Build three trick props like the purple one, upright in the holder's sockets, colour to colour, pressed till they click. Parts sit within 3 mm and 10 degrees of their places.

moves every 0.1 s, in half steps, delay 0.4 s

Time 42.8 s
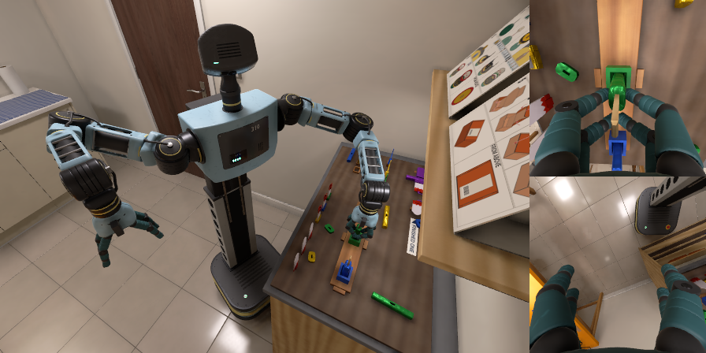C542 R409631336500600500580500560112t519434631i519566631m481566631r481434631e361582395 L580692382497600501588503452014t519515630i519484631m481494627r481506627e586624457

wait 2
L500500503t500493497i500512495m500506497r500494497
L500496503t500500501i500501500m500499500r500499500
L500486503t500502500i500498500m500498500r500502500
L500472503t500504500i500496500m500496500r500504500
L500442503t500510500i500490500m500487502r500514502
L500418503t500524499i500476499m500473503r500527503
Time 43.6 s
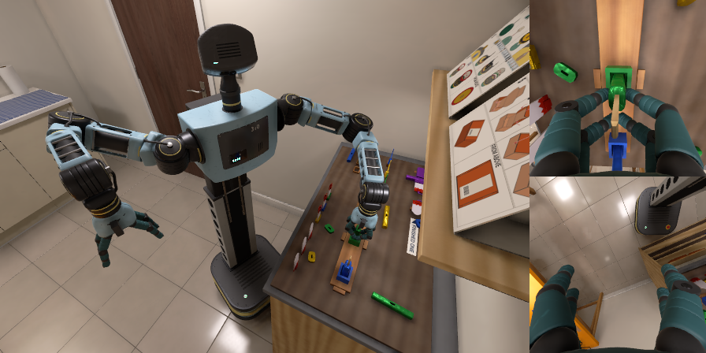C542 R409631336500600500580500560112t519434631i519566631m481566631r481434631e361582395 L580693382497600501588503452016t519516630i519484631m481494627r481506627e586624457

L498406501t500527501i500474500m500467504r500534504
L500412503t500520500m500473502r500527502
L504434510t500509500m500483501r500517501
L507456523i500496500r500508500
L517474549m500496500r500504500
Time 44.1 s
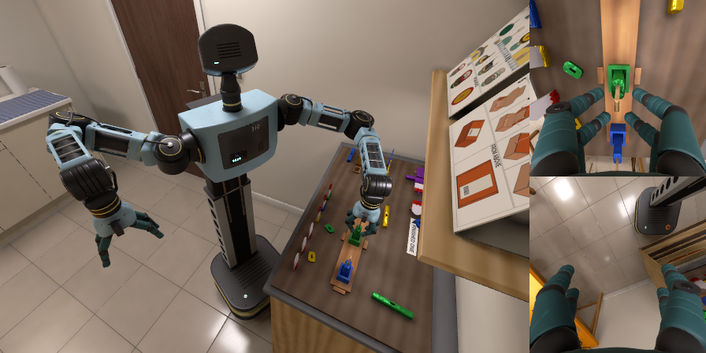C542 R409631336500600500580500560112t519434631i519566631m481566631r481434631e361582395 L580681382497600501588503452056t519537631i519464631m481472630r481528630e587620458

L526482578
L534486606
L540490624502502499500
L545492633
L547494638
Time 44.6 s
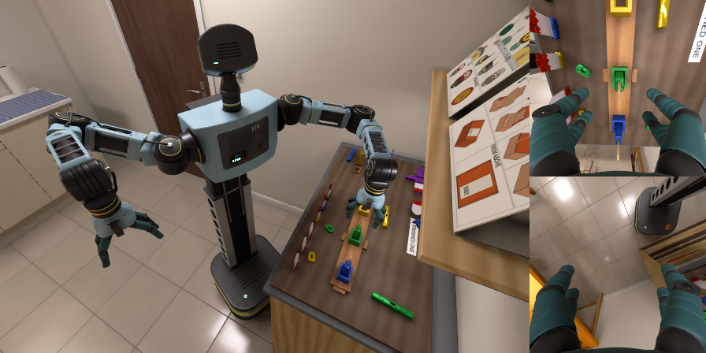C542 R409631336500600500580500560112t519434631i519566631m481566631r481434631e361582395 L582671389497600501588503453075t519546631i519454631m481455631r481545631e588616465

L547496638500500500500
L545498639
L545500639
L545500639502500499500
L544502637
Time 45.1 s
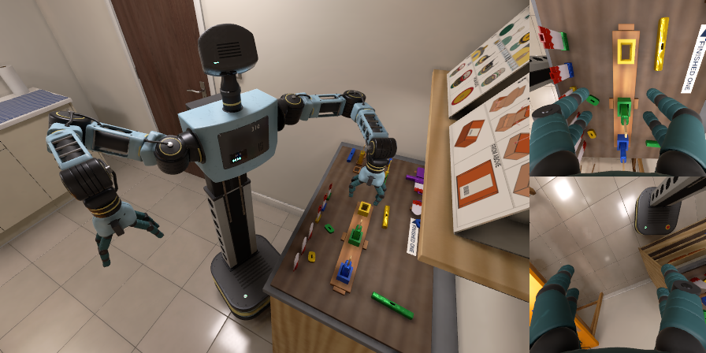C542 R409631336500600500580500560112t519434631i519566631m481566631r481434631e361582395 L592670415498600500588502452075t519546631i519454631m481455631r481545631e584611491

L544502637e431468579
L542504636
L542506636
L541508637
L542510639500500497500
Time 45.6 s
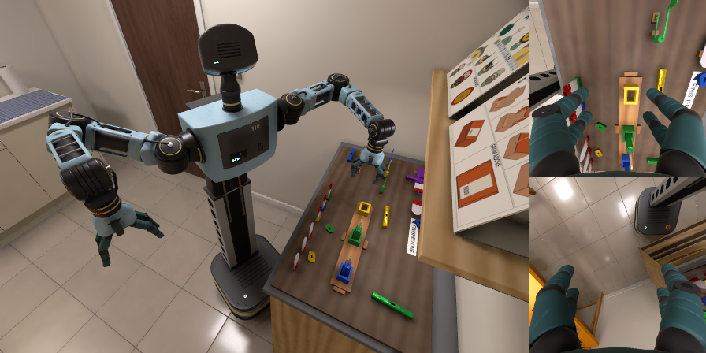C542 R409631336500600500580500560112t519434631i519566631m481566631r481434631e361582395 L601670444499600500588501452075t519546631i519454631m481455631r481545631e571602512

L541510637e444486536
L542510636e451490530
L542510636e463498522
L544510635e475498514
L542510626e482504510
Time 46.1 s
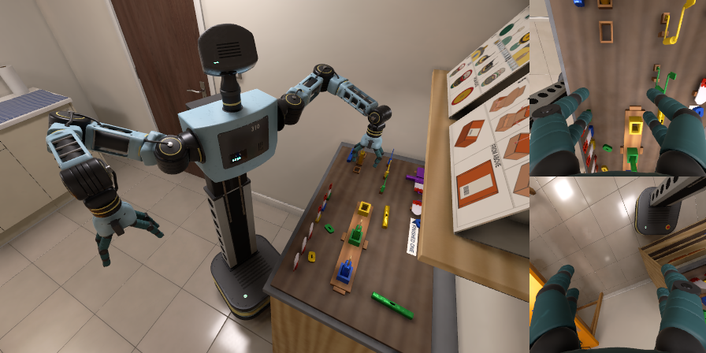C542 R409631336500600500580500560112t519434631i519566631m481566631r481434631e361582395 L610672472499600500588501452075t519546631i519454631m481455631r481545631e557597523

L538512613
L529514584
L519514558
L510510529
hold
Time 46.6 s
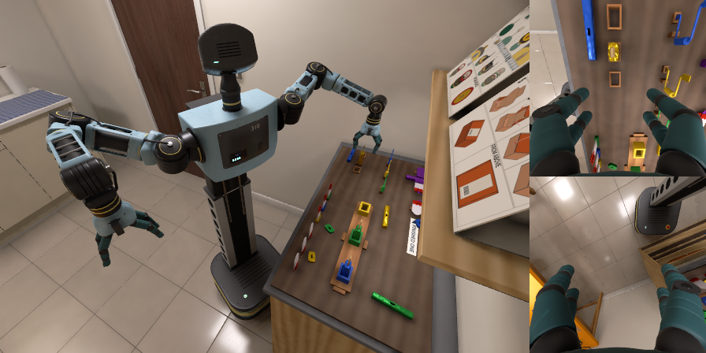C542 R409631336500600500580500560112t519434631i519566631m481566631r481434631e361582395 L619674500499600499588500452075t519546631i519454631m481455631r481545631e552597527

hold
hold
hold
hold
L500498497
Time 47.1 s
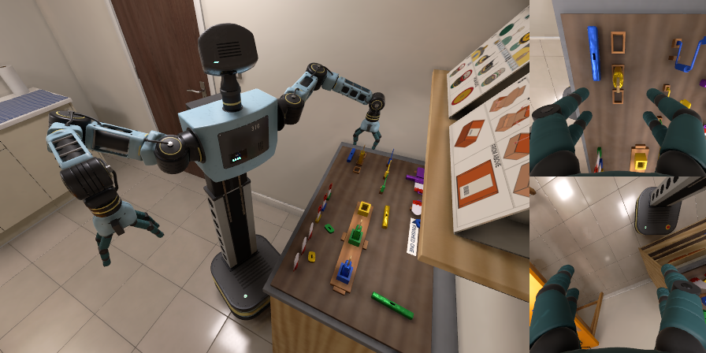C542 R409631336500600500580500560112t519434631i519566631m481566631r481434631e361582395 L622676507500600500588500452075t519546631i519454631m481455631r481545631e552597526

L499498496
hold
hold
L499500498
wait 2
L500516500t500488500i500512500m500511500r500489500
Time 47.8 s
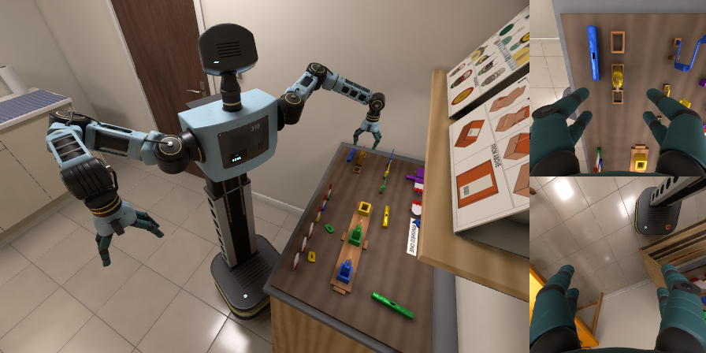C542 R409631336500600500580500560112t519434631i519566631m481566631r481434631e361582395 L622676507500600500588500452075t519546631i519454631m481455631r481545631e552597526

L500534500
L500558500t500488500i500512500m500511500r500489500
L500572500499498498500t500488500i500512500m500512500r500488500
L499574498t500488500i500512500m500512500r500488500
L497568500t500488500i500512500m500512500r500488500
L497554500502500499500t500488500i500513500m500513500r500487500
L498538501t500492500e509512495
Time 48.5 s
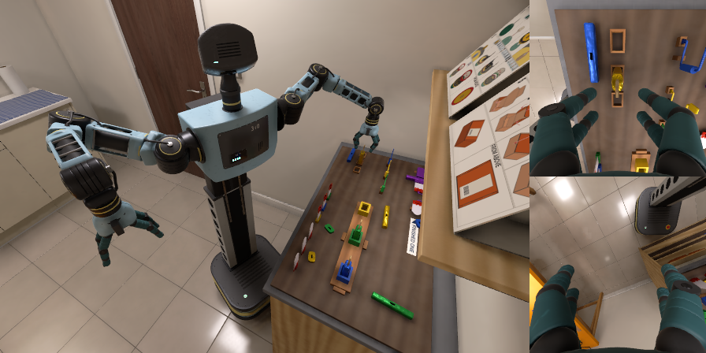C542 R409631336500600500580500560112t519434631i519566631m481566631r481434631e361582395 L622684507500600500588500452049t519532631i519467631m481466631r481534631e555599525

L499520498t500495499i500508498m500508498r500492498
L500508500t500497500i500505500m500505500r500495500
Lt500495498i500508497m500508497r500492497
Lt500489496i500516494m500515494r500485494
Lt500484493i500524488m500522489r500478489
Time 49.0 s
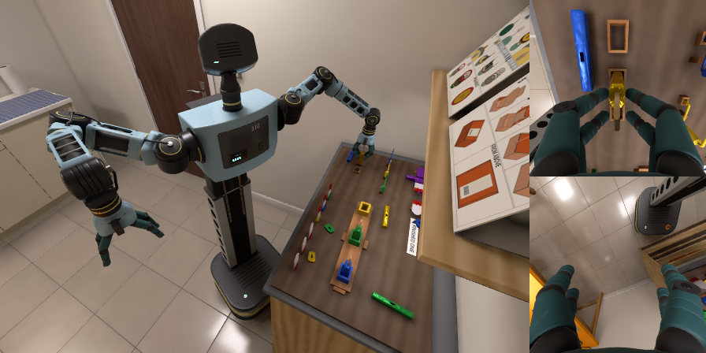C542 R409631336500600500580500560112t519434631i519566631m481566631r481434631e361582395 L622695507500600500588500452019t519517631i519482631m481482631r481518631e558601523

L499498498i500524489m500517491r500483491
L499488498t500484494i500524489m500513494r500487494
L497474500
L499458498t500485494
L497446497
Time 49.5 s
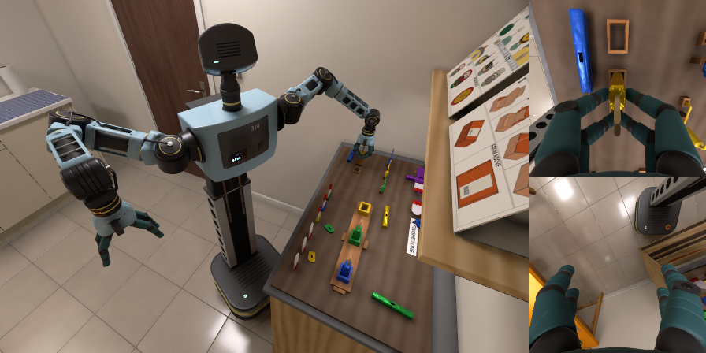C542 R409631336500600500580500560112t519434631i519566631m481566631r481434631e361582395 L622695507500600500588500452015t519515630i519484631m481494627r481506627e558601523

L494444478t500486494i500523490m500511494r500489494
L489450457t500487495i500522491m500510495r500490495
L480462419t500488495i500521491m500509495r500491495e496492501
L473472391i500520492m500508496r500492496e509500495
L468482370t500489496
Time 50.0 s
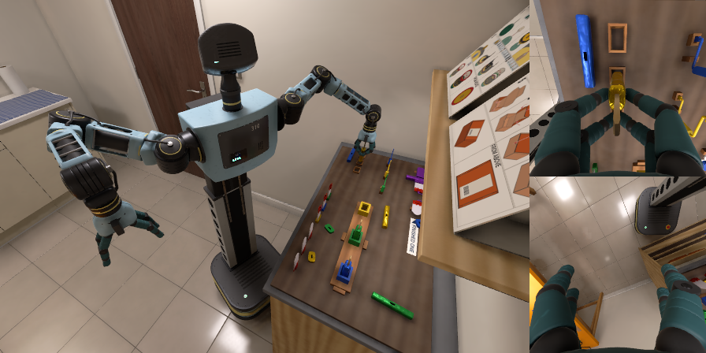C542 R409631336500600500580500560112t519434631i519566631m481566631r481434631e361582395 L622687506501600500588499452014t519514630i519484631m481494627r481506627e555599525

L466488362i500519492m500507496r500493496
L464492359
L464494359m500507497r500493497
L462496357
L464498359
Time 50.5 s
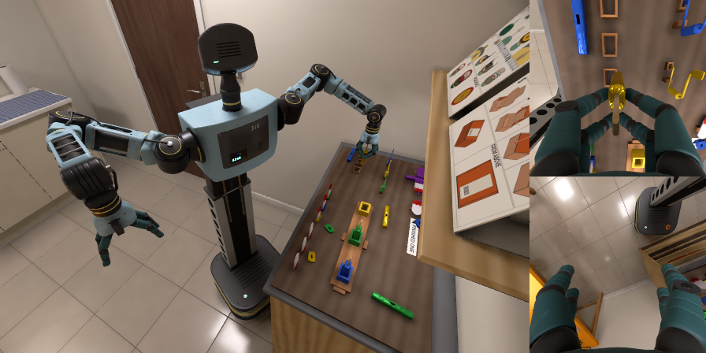C542 R409631336500600500580500560112t519434631i519566631m481566631r481434631e361582395 L616682485501600501588500452015t519515630i519484631m481494627r481506627e557598524

L464498359
L464498359
L464500359
L464500359t500490496i500518493m500506497r500494497
L466502367
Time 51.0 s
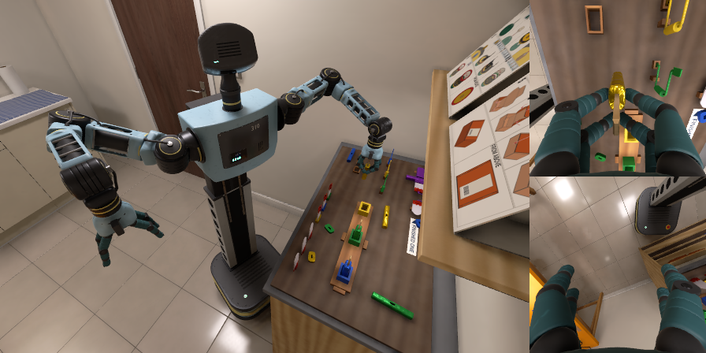C542 R409631336500600500580500560112t519434631i519566631m481566631r481434631e361582395 L609681455501600501588500452015t519515630i519484631m481494628r481506628e568601515

L468504382i500517493
L476508409
L483512438
L491508468
L495504488
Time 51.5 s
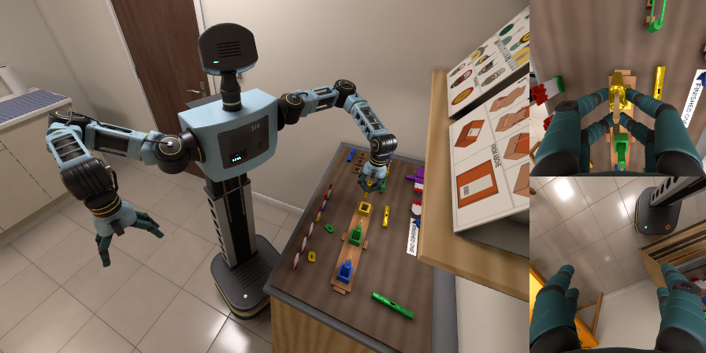C542 R409631336500600500580500560112t519434631i519566631m481566631r481434631e361582395 L602681426500600501588500452015t519515630i519484631m481494628r481506628e581609498

hold
hold
hold
L498500501
hold
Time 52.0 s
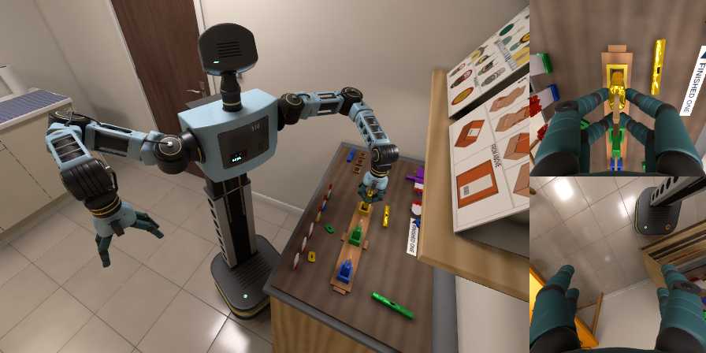C542 R409631336500600500580500560112t519434631i519566631m481566631r481434631e361582395 L600683418500600500588500452015t519515630i519484631m481494628r481506628e584612491

L498500504
hold
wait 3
L497500503
L497504503498500501500
L497506503
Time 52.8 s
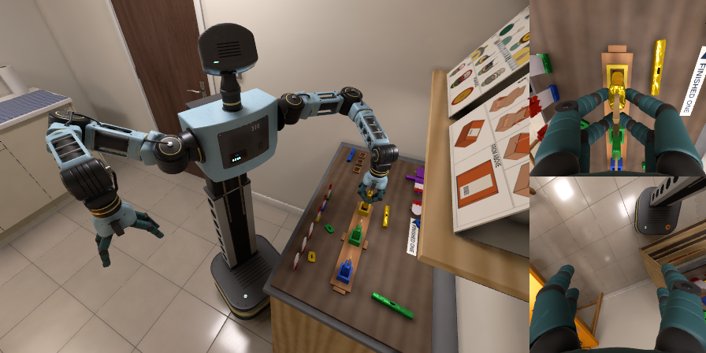C542 R409631336500600500580500560112t519434631i519566631m481566631r481434631e361582395 L600683418500600500588500452015t519515630i519484631m481494628r481506628e584612491

L498508501
L498508501501498502500
L498510501
L498512501
L498514501
L498514501
L498514501
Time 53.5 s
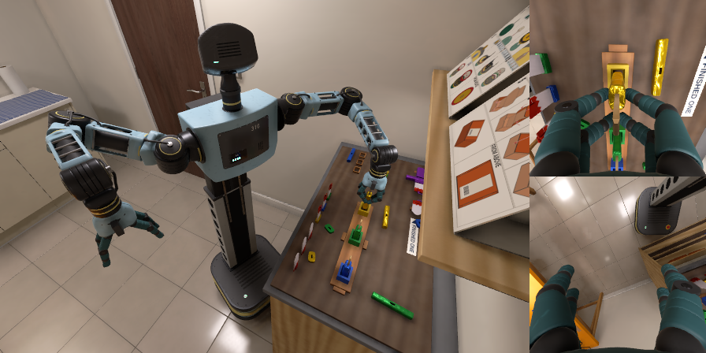C542 R409631336500600500580500560112t519434631i519566631m481566631r481434631e361582395 L599684419499600500588501453015t519515630i519484631m481494628r481506628e584612491

L498514501
L498514501
L498514501
L498514501
L498514501
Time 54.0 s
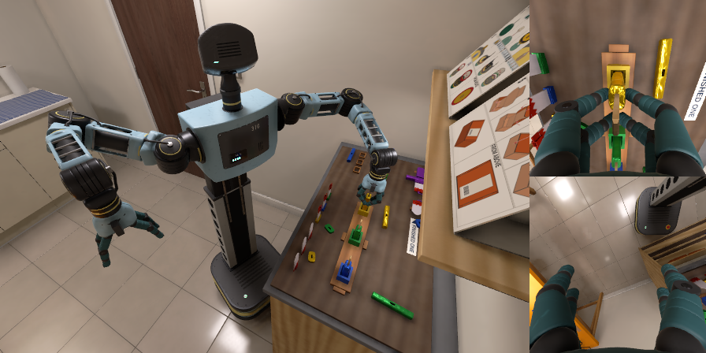C542 R409631336500600500580500560112t519434631i519566631m481566631r481434631e361582395 L600688419499600501588501453015t519515630i519484631m481494628r481506628e584613490

L498512501499500498500
L500512503
L500512503
hold
L498504501
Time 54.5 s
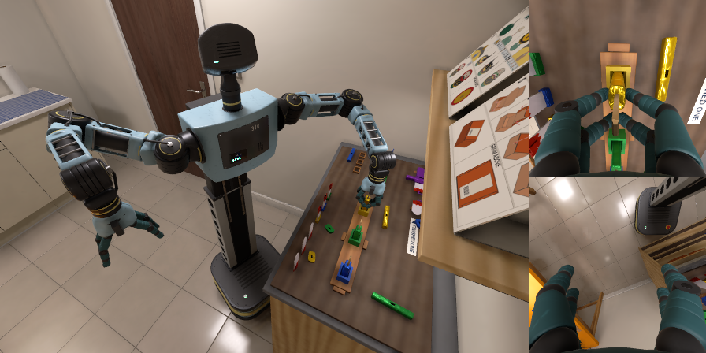C542 R409631336500600500580500560112t519434631i519566631m481566631r481434631e361582395 L599691418499600500588501453015t519515630i519484631m481494628r481506628e584614490

hold
Li500518493
L498502501
L498500501
hold
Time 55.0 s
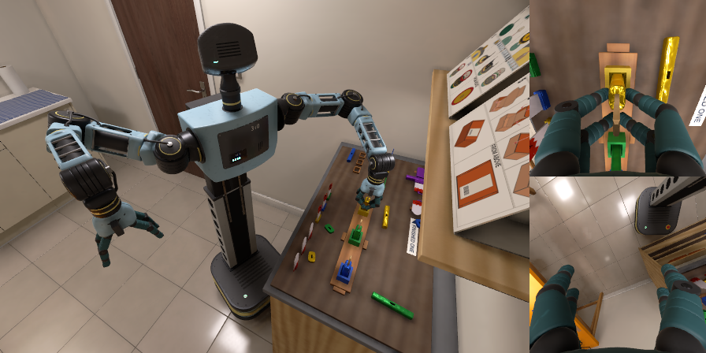C542 R409631336500600500580500560112t519434631i519566631m481566631r481434631e361582395 L599692418500600500588500453015t519515630i519484631m481494628r481506628e584614490

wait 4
L498498501i500517493
L498494501t500496499i500508498m500503499r500497499
L498484501t500501500i500499500m500499500r500501500
L498468501t500503500i500497500m500497500r500503500
L500440503t500504500i500496500m500495500r500505500
L498414501t500513500i500487500m500484502r500516502
L498404501t500517501i500483500m500477503r500523503
L496406501501498502500t500514500i500487499m500479502r500521502
L481422493501492502500i500493499m500485501r500515501
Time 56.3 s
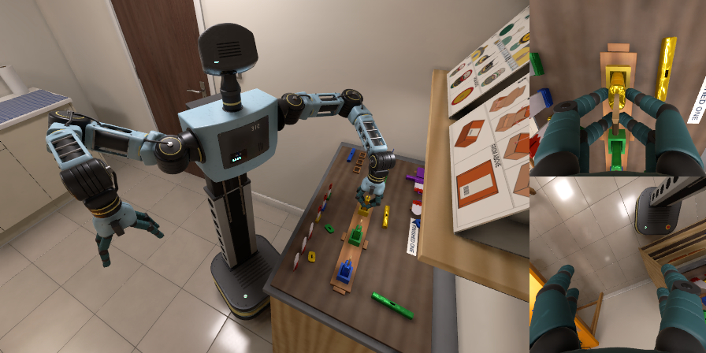C542 R409631336500600500580500560112t519434631i519566631m481566631r481434631e361582395 L600688418500600500588500453021t519518631i519481631m481491628r481509628e584613491

L460436485501484502500
L435460472500472500500i500499500
L419478462500462500500
L415506458500454500500
L419528459500452500500
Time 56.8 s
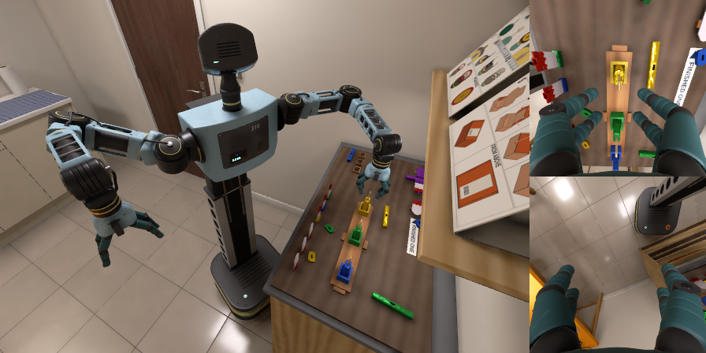C542 R409631336500600500580500560112t519434631i519566631m481566631r481434631e361582395 L597670417499600500590501456052t519534631i519466631m481468631r481532631e584610492

L430550460500450500500
L440560465500450500500
L448568468498450501500
L452572470498450501500e505526458
L452578470498450501500
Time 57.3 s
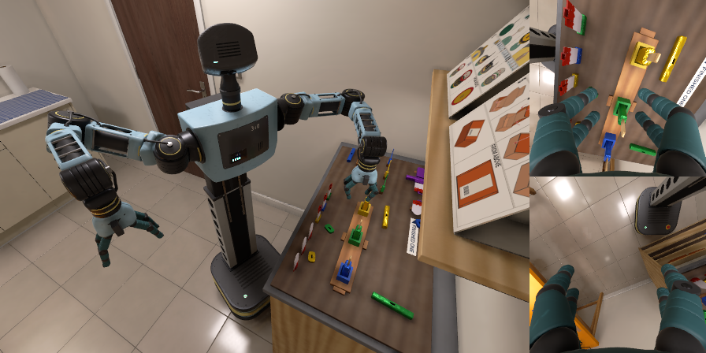C542 R409631336500600500580500560112t519434631i519566631m481566631r481434631e361582395 L581671409500600500599500486053t519534631i519465631m481466631r481534631e586612485

L449580470500450500500
L447584470500454500500
L446582473499458498500
L457570479497468500500
L468554488497480500500
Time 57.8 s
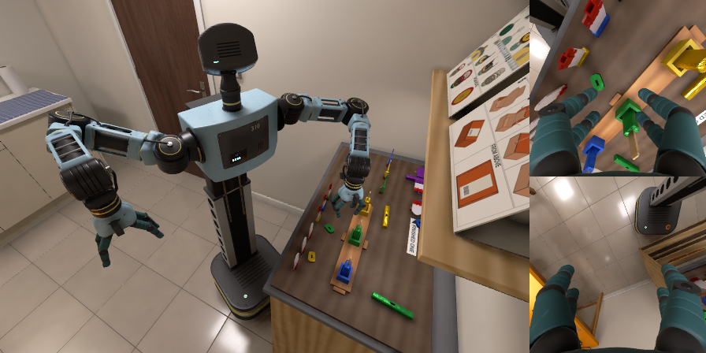C542 R409631336500600500580500560112t519434631i519566631m481566631r481434631e361582395 L570687402500600501597500522053t519534631i519465631m481466631r481534631e587619475

L483530496498490501500
L492514499
hold
hold
hold
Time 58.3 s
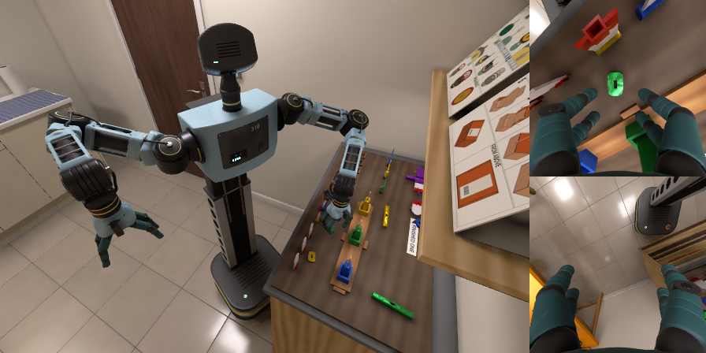C542 R409631336500600500580500560112t519434631i519566631m481566631r481434631e361582395 L562701398500600500590500543053t519535631i519465631m481466631r481534631e586627468

hold
hold
L500498503
L503498503
hold
L501498502
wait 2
L498516501499498498500t500488500i500512500m500512500r500489500
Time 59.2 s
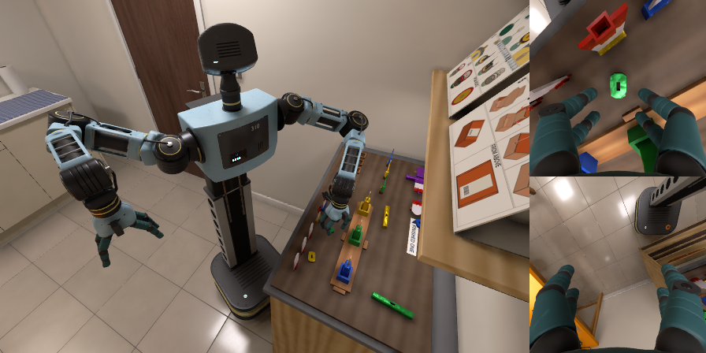C542 R409631336500600500580500560112t519434631i519566631m481566631r481434631e361582395 L562701398500600500590500543053t519535631i519465631m481466631r481534631e585627468

L498534501
L498544501t500488500i500512500m500512500r500488500
L500540503t500492500i500509500m500508500r500492500
L500526503t500496499i500506499m500505499r500494499
Lt500496500i500504500m500503500r500497500
Lt500499500i500501500m500501500r500499500
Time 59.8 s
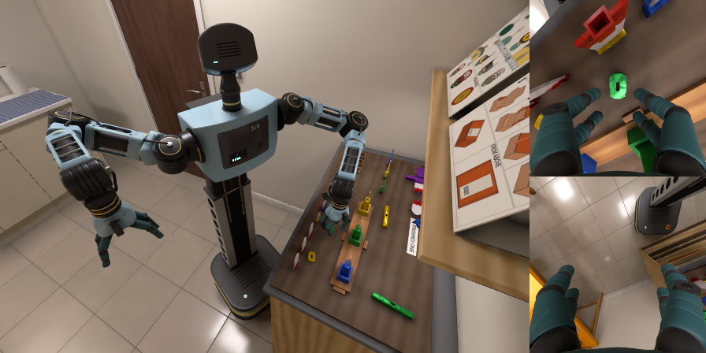C542 R409631336500600500580500560112t519434631i519566631m481566631r481434631e361582395 L562704397500600500590500544034t519525631i519474631m481475631r481526631e585629467

Lt500495499i500508498m500507498r500493498
Lt500490496i500516494m500514495r500486495
L498498501t500487495i500520492m500518493r500483493
L498488501m500513495r500487495
L498472501500502500500t500488496i500520492m500508497r500492497
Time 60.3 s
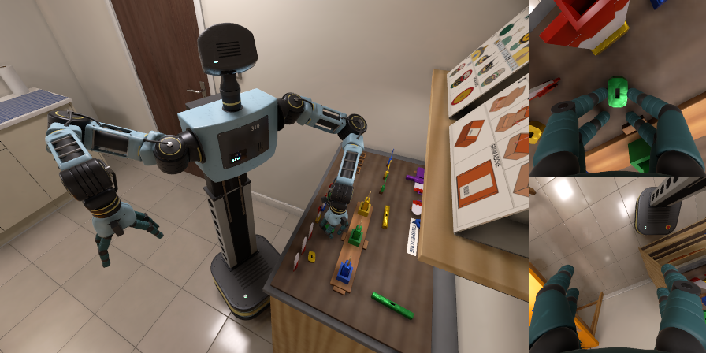C542 R409631336500600500580500560112t519434631i519566631m481566631r481434631e361582395 L562709397500600500590500544024t519519631i519480631m481481631r481519631e584630467

L501444502500516500500
L501420502500532500500
L503402497500550500500
L506396495500564500500e513452499
L509398489502572499500e512456495
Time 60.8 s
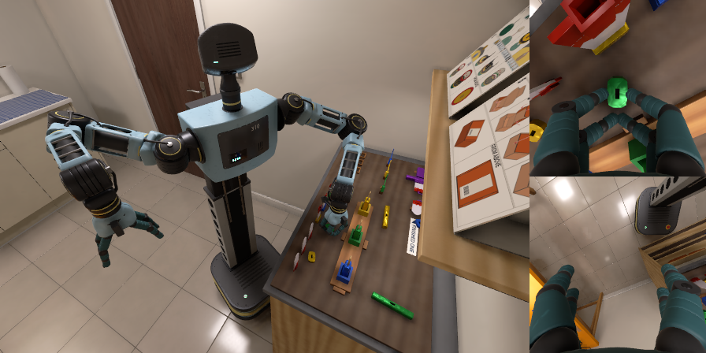C542 R409631336500600500580500560112t519434631i519566631m481566631r481434631e361582395 L562706397500600500590500543020t519518630i519481631m481494626r481506626e585629467

L517402483503576500500
L527412473503576500500
L538420461501574502500
L544438450500564500500
L543456443500554500500
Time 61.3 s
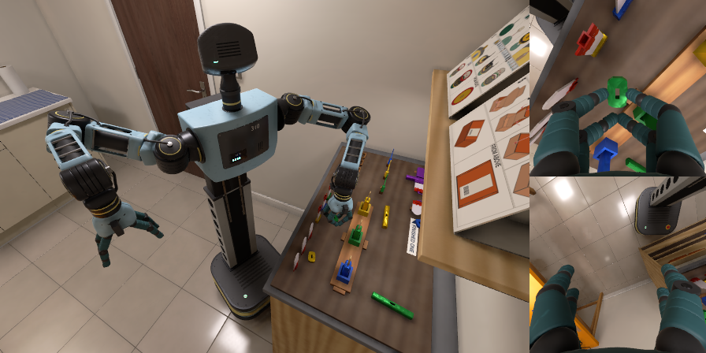C542 R409631336500600500580500560112t519434631i519566631m481566631r481434631e361581395 L563686396501600499600499505020t519518630i519481631m481494626r481506626e587620468

L534480451500536500500
L523498466500524500500
hold
L505504496
hold
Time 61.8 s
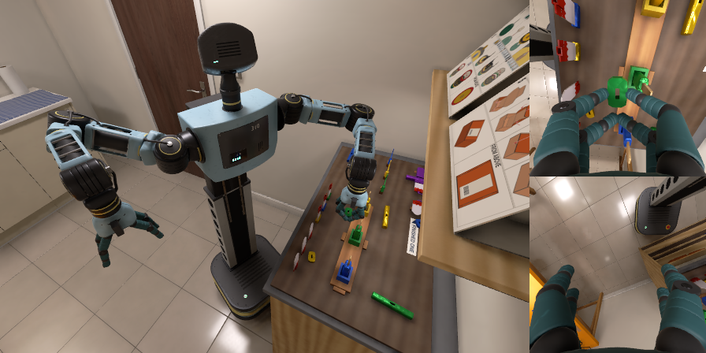C542 R409631336500600500580500560112t519434631i519566631m481566631r481434631e361581395 L571672386500600501591500459020t519518630i519481631m481494626r481506626e588616460

hold
hold
hold
L504500502
L508500501
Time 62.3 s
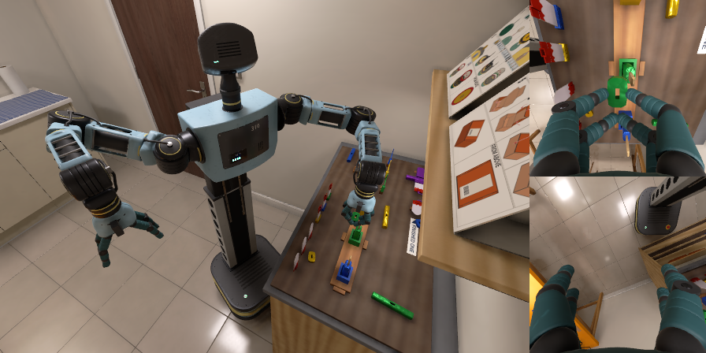C542 R409631336500600500580500560112t519434631i519566631m481566631r481434631e361581395 L574673383500600500588501452020t519518630i519481631m481494626r481506626e588617458

L511498501
L513498499
L513500499
L514500501
L514500501
L514500501
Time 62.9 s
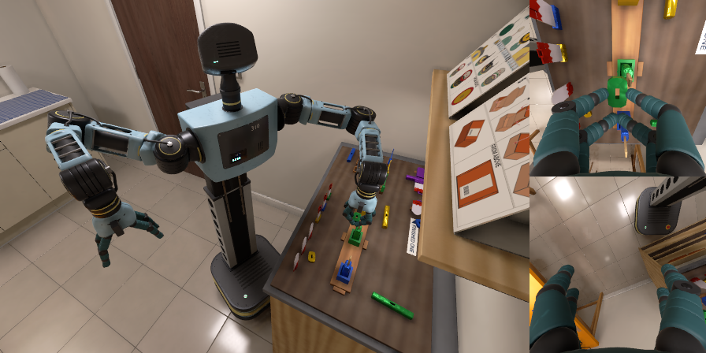C542 R409631336500600500580500560112t519434631i519566631m481566631r481434631e361581395 L575673383500600500588501452020t519518630i519481631m481494626r481506626e588617458

L513502499497500500500
L511504501
L510506502
L508508501
L506510500
